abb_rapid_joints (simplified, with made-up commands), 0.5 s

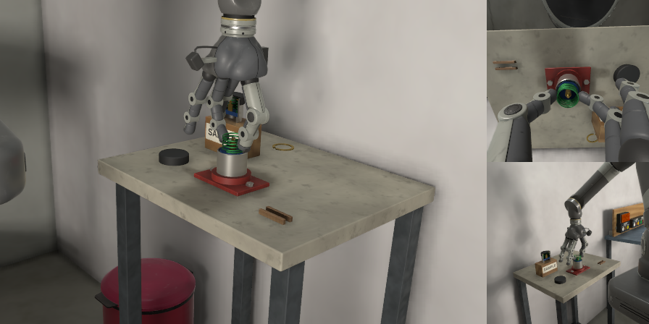R joints 46 28 53 114 -44 61 -90, 533 -18 891, 0 0 -100, -9 100 0, 37, tips 0 -32 176, 30 95 177, 0 29 177, -30 95 176. Torso joints 666. Base. Camera -20 -857 1187, 54 78 -33, 83 -55 4
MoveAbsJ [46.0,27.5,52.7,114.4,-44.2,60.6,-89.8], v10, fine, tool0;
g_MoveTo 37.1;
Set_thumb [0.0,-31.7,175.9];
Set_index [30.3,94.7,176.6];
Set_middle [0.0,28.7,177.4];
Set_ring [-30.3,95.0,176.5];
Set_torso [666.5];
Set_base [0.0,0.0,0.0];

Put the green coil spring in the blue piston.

MoveAbsJ [46.2,27.3,52.9,114.5,-43.9,60.8,-90.1], v10, fine, tool0;
g_MoveTo 35.7;
Set_thumb [0.0,-32.2,175.9];
Set_index [30.3,94.5,176.7];
Set_ring [-30.3,94.9,176.5];
